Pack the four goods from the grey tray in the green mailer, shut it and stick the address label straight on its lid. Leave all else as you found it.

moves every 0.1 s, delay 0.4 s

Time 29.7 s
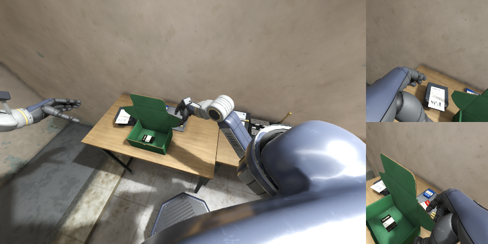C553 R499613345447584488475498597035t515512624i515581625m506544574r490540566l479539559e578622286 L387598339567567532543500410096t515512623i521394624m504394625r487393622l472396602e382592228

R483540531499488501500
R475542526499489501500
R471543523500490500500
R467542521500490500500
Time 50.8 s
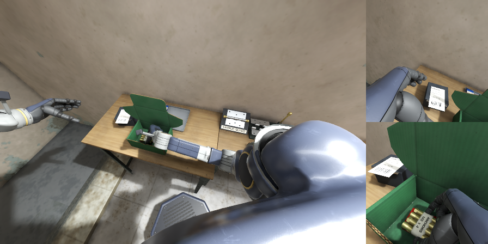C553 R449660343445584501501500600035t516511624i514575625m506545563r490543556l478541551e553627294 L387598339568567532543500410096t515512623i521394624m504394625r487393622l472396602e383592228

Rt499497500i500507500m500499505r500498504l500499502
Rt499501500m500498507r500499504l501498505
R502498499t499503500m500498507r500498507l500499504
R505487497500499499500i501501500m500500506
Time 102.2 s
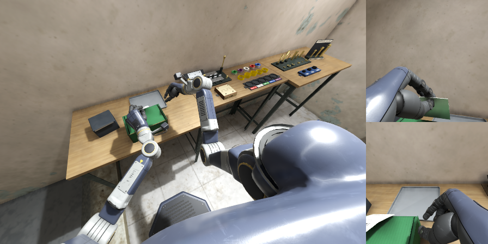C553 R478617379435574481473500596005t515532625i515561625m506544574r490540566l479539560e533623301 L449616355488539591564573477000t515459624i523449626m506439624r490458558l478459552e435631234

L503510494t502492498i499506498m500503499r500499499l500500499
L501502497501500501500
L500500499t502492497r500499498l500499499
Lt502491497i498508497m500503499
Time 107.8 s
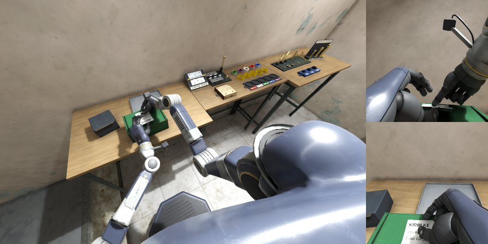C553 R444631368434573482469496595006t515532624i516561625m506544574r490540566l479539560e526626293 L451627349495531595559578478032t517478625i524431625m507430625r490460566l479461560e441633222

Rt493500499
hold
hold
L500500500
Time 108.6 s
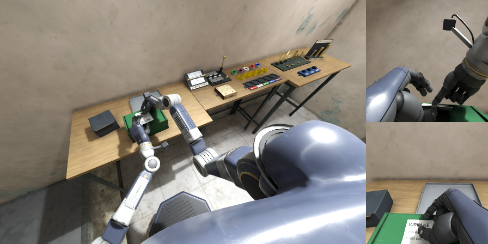C553 R444631368434573482469496595005t515532624i516561625m506544574r490540566l479539560e526626293 L451627349495531595559578478030t515475624i524431625m507430625r490460566l479461560e441633222

R501506500t493498499i500502500 L504498491498498501500
Rt493497499 L507496483496496502500
R501507499 L500492483494494504500
R501505499 L489487487491492505500
R501498499t492497500 L478484492489490506500
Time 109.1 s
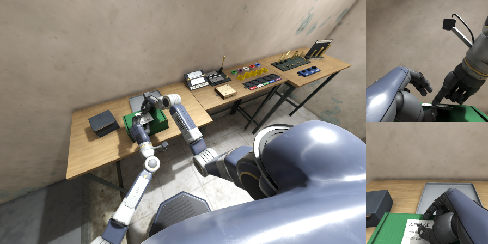C553 R444631368434573482469496595006t515532624i516561625m506544574r490540566l479539560e526626293 L451627349494531595559578478030t515475624i524431625m507430625r490460566l479461560e442633221

R503492496t492497501 L470482497489489507500
R510492483 L464482500488489507500
R516496471t502500501 L461483501488489507500e478498521
R512503476t506501500 L460484502488489507500e474496525
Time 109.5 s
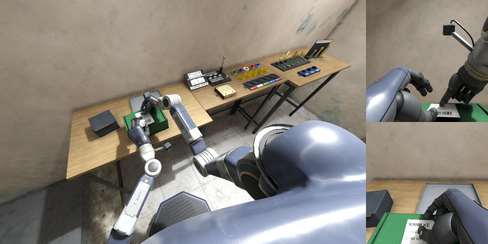C553 R444631369434573481469496595007t515531623i516563625m506544574r490540566l479539560e526626294 L449623342483541589556579475030t515475624i524431625m507430625r490460566l479461560e446634216

R505509490t507502500 L458485503488488507500
R500510498 L458486505488489507500
R500508500 L461487505489490507500
R500506500 L468489503491492505500
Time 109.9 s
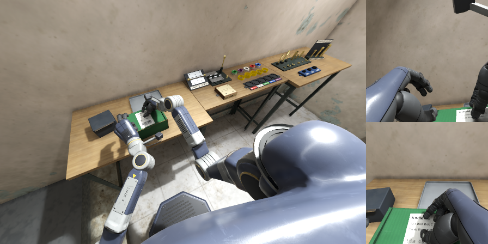C553 R448629360435574482469496595010t509529624i516563625m506544574r490540566l479539560e530629286 L432616341464553576553579470030t515475624i524431625m507430625r490460566l479461560e438633224

R500505499i499501500 L477492502493494503500
R501498498t497500500 L488496501497496502500
R502491495i499502500 L497499500
R508490484t497500500
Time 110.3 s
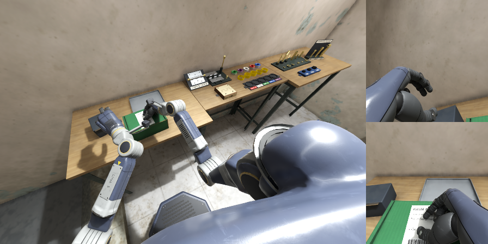C553 R449632360434573482469496595008t517530624i516562625m506544574r490540566l479539560e531630286 L413610343447561560550579464030t515475624i524431625m507430625r490460566l479461560e430630234

R514495474t499500500i500501500 L501499498500500500500
R511504479t501500500
R505510491t501500500
R501511499
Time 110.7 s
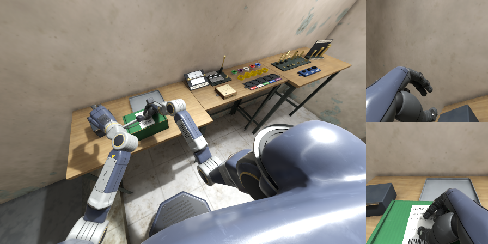C553 R450629358435574482469496595008t515530624i515563625m506544574r490540566l479539560e532630284 L409609343443562554550578463030t515475624i524431625m507430625r490460566l479461560e429629236

R500508501
hold
Rt498501500
Rt498506499i500496499m500500499r500500499l500500499
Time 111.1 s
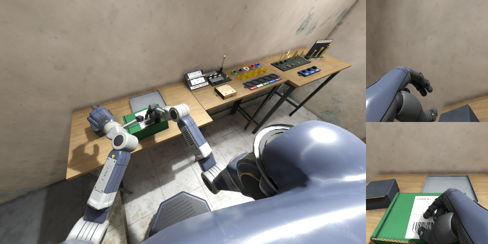C553 R453632351435574482469496595008t516530624i515564625m506544574r490540566l479539560e535632279 L409609343443562554550578463030t515475624i524431625m507430625r490460566l479461560e428629236

Rt499511497i501491497m500500497r500500497l500500497
R500504499t499512496i501489497m500500498r500500498l500500498
R500493499t498503498i500498499
R500481499t498485502i499512502m500500501r500500501l500500501
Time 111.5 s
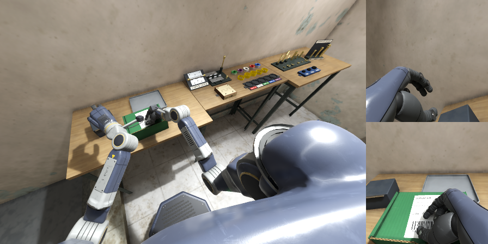C553 R453632352434573482469496595008t517531624i516563625m506544574r490540566l479539560e535632279 L409609344443562554550578463030t515475624i524431625m507430625r490460566l479461560e428629236

R502471501t498475503i498523503m500500502r500500502l500500502
R506470503t499478502i499521502
R516473513
R526477523
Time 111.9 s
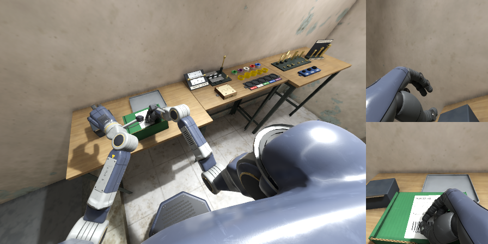C553 R453629351435574482469496595000t516537622i516558623m506544572r490540564l479539558e534631280 L409609343443562554550578463030t515475624i524431625m507430625r490460566l479461560e428629236

R532481529499499499500
R534484530
R534485530499500499500
R534485529
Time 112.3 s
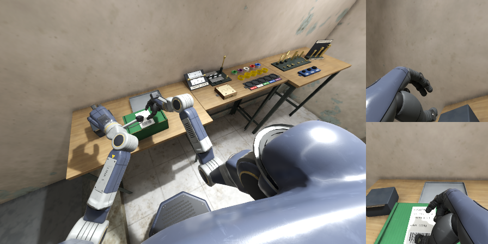C553 R460617357435574482469496595031t515515624i515579625m506544574r490540566l479539560e532629288 L409609343443562554550578463030t515475624i524431625m507430625r490460566l479461560e429629236

R532486528499500499500
R529487526
R524489520 L500499499
R517492514
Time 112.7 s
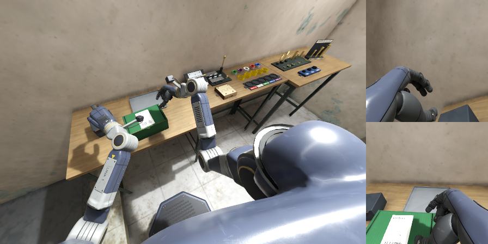C553 R474610371436574480469498595032t515514624i515579625m506544574r490540566l479539560e531624299 L409609343443562554550578463030t515475624i524431625m507430625r490460566l479461560e428629236

R508496507500500500500
hold
R500499499
hold
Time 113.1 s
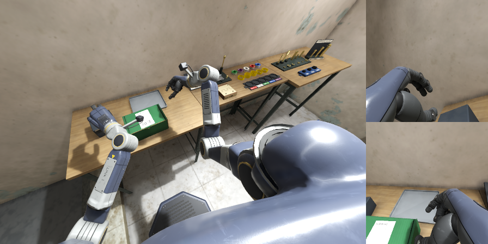C553 R485606380436574479468499595032t515514624i515579625m506544574r490540566l479539560e533619307 L409609343443562554550578463030t515475624i524431625m507430625r490460566l479461560e428629236

hold
hold
hold
hold
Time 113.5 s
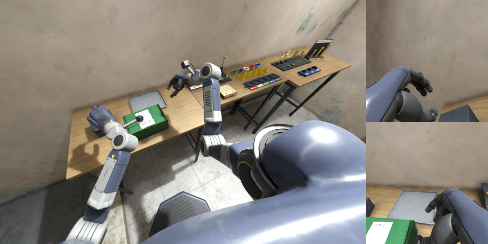C553 R485606381436574479468500595032t515514624i515579625m506544574r490540566l479539560e533619308 L409609343443562554550578463030t515475624i524431625m507430625r490460566l479461560e428629236

hold
hold
hold
hold
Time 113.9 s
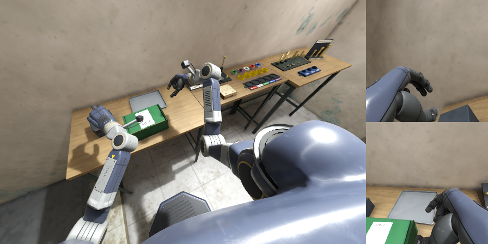C553 R485606381436574479468500595032t515514624i515579625m506544574r490540566l479539560e533619308 L409609343443562554550578463030t515475624i524431625m507430625r490460566l479461560e428629236

hold
hold
hold
hold
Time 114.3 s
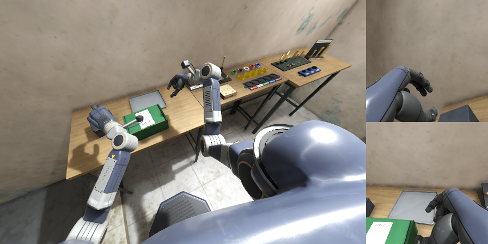C553 R485606381436574479468500595032t515514624i515579625m506544574r490540566l479539560e533619308 L409609343443562554550578463030t515475624i524431625m507430625r490460566l479461560e428629236

done
